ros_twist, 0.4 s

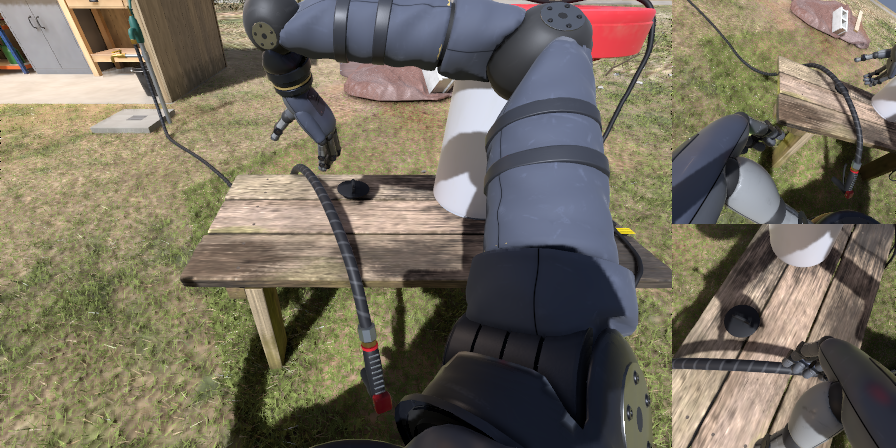R 533 -383 596, 56 5 -83, -60 -66 -45, 85, tips 15 -4 124, 21 97 125, 4 96 125, -13 97 121, -27 97 106. L 470 151 610, -55 -66 -51, -83 53 19, 95, tips 15 8 124, 21 -102 125, 4 -102 125, -12 -102 122, -28 -101 104. Head -45 39. Camera 111 -60 828, 55 -55 -63, -70 -71 0

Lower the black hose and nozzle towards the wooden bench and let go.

finished: true
